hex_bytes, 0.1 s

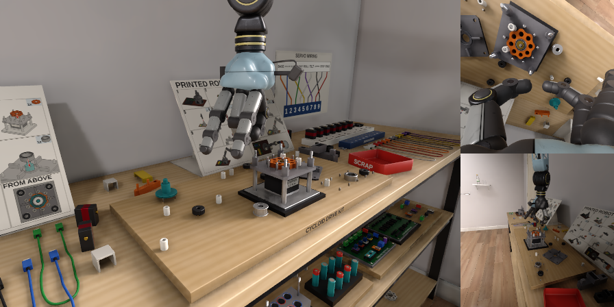R 39 143 574, 0 100 -1, -45 0 -89, 18, tips 0 -22 158, 30 125 157, 0 19 160, -30 124 157. Camera 293, 0 29 96, 100 1 0

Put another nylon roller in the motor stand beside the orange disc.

7698938B8806807750E1E800800800800800800800800800800800800
